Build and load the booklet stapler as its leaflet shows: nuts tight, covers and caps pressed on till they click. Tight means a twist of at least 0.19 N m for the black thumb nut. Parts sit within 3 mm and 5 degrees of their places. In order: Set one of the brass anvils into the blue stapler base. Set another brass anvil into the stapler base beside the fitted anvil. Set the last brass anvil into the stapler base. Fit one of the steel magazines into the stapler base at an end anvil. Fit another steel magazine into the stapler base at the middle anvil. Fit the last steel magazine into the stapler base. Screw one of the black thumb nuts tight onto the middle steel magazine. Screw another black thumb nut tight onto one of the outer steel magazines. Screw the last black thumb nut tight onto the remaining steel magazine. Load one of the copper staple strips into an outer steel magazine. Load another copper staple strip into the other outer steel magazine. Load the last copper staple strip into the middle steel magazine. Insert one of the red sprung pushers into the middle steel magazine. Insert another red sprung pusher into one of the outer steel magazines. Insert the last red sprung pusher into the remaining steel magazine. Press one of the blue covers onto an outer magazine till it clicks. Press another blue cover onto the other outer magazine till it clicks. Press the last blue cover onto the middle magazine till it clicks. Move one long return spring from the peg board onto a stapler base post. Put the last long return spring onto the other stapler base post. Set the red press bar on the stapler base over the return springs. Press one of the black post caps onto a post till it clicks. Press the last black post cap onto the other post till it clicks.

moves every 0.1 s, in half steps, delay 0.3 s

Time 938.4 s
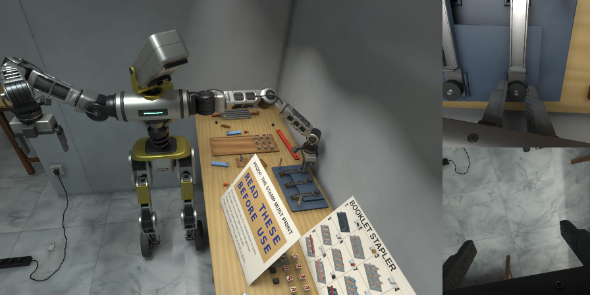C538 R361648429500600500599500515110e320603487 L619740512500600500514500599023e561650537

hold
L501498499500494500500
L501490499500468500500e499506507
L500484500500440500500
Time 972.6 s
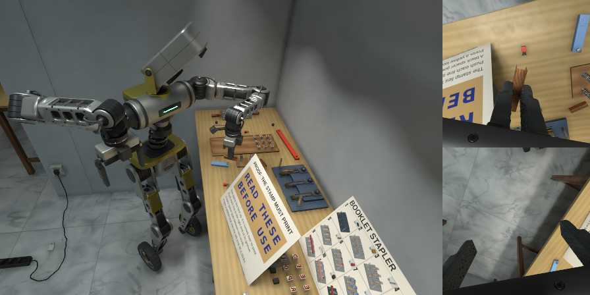C538 R429648403500600500570500571110e364603424 L518697482500600500534500594012e554653547

B500500443
B500500454
B500500466
B500500480
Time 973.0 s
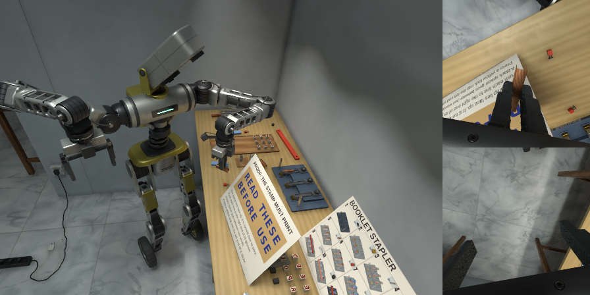C538 R405648407500600500583500555110e345604441 L509697465500600500553500585012e557652521

L501502502
R502500499
L501500502
R502500499
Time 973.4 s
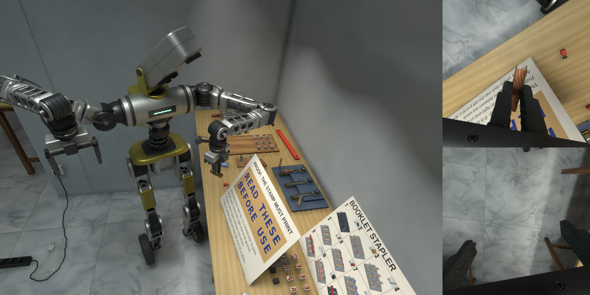C538 R395648410500600500588500548110e337604451 L504697459500600500560500580012e557652507

hold
hold
L508492498
L517484498500498500500
L534470496500494500500
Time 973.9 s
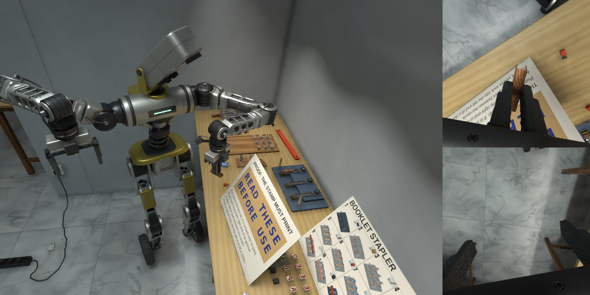C538 R396648409500600500588500548110e338603451 L504697459500600500560500580012e557653507

L553458493500492500500
L571444490500488500500
L587434488500484500500
Re500500500 L595430488500480500500e510456536
